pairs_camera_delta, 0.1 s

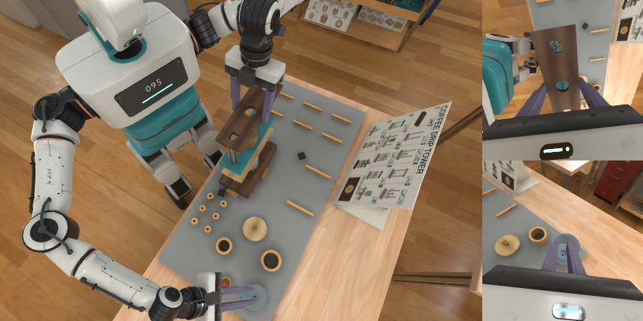R 22 390 716, 73 26 63, 2 91 -41, 20. L 26 -133 679, -3 54 84, 87 44 -25, 79. Base. Camera 970, -5 -40 -91

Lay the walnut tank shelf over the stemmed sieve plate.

R: position x=-1 y=+13 z=+4 rotation rx=-0.1 ry=+0.8 rz=+0.7 | L: position x=-9 y=+3 z=+8 rotation rx=+0.1 ry=+0.0 rz=+0.4 grip=-10 | base forward=+0 left=+0 turn_left=+0.0
